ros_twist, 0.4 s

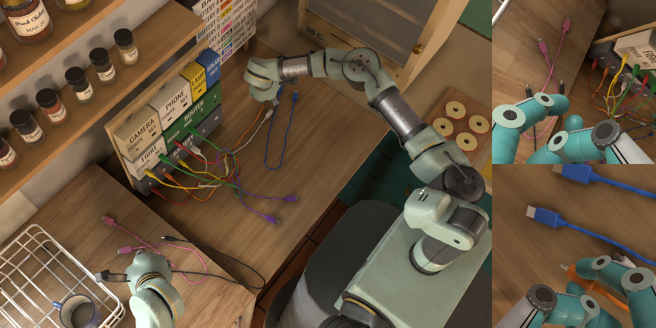R 643 -320 45, 9 -35 -93, -24 90 -36, 21, tips 0 29 102, 11 4 145, -12 9 146. L 486 339 298, 58 -27 -77, 70 -32 64, 21, tips 0 -28 102, 12 -7 146, -11 -7 146. Base. Camera 148 435 1333, 27 -36 -89, -77 -64 2

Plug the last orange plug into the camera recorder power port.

right_twist: {linear: {x: -0.005, y: 0.070, z: -0.041}, angular: {x: 0.10, y: 0.05, z: 0.10}}
right_gripper: {position: 0.005}
right_thumb: {thumb_x: 0.000, thumb_y: 0.000, thumb_z: 0.000}
right_index: {index_x: 0.000, index_y: 0.000, index_z: 0.000}
right_middle: {middle_x: 0.000, middle_y: 0.000, middle_z: 0.000}
left_twist: {linear: {x: 0.000, y: 0.000, z: 0.000}, angular: {x: 0.00, y: 0.00, z: 0.00}}
left_gripper: {position: 0.021}
left_thumb: {thumb_x: 0.000, thumb_y: 0.001, thumb_z: -0.005}
left_index: {index_x: 0.000, index_y: 0.000, index_z: 0.000}
left_middle: {middle_x: 0.000, middle_y: 0.000, middle_z: 0.000}
cmd_vel: {linear: {x: 0.000, y: 0.000}, angular: {z: 0.000}}
